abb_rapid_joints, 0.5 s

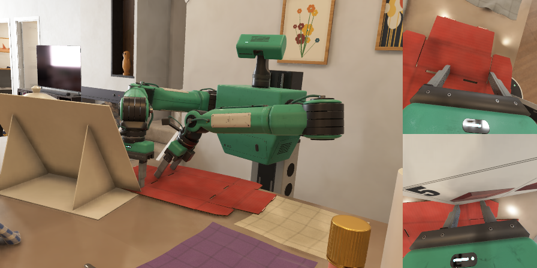R joints 96 4 -94 60 -83 87 -147, 697 40 948, 4 3 -100, 38 -93 -1, 50. L joints 100 32 -102 115 87 -50 15, 528 -13 938, 19 -49 -85, -93 -36 0, 94. Torso joints 551. Base. Camera 1220 814 1286, -70 -68 -20, -70 71 6
T_ROB_R: MoveAbsJ [96.3,4.2,-94.5,60.1,-83.1,87.3,-146.6], vmax, fine, tool0;
T_ROB_R: g_MoveTo 49.8;
T_ROB_L: MoveAbsJ [100.4,32.3,-101.6,114.5,87.3,-49.9,15.5], vmax, fine, tool0;
T_ROB_L: g_MoveTo 94.3;
Set_torso [550.6];
Set_base [0.0,0.0,0.0];

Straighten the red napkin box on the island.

T_ROB_R: MoveAbsJ [95.8,3.3,-95.4,58.3,-84.8,85.6,-145.2], vmax, fine, tool0;
T_ROB_R: g_MoveTo 50.0;
T_ROB_L: MoveAbsJ [99.0,30.8,-103.3,114.3,85.7,-49.8,15.2], vmax, fine, tool0;
T_ROB_L: g_MoveTo 99.9;
Set_torso [548.1];
Set_base [-0.1,0.0,0.0];
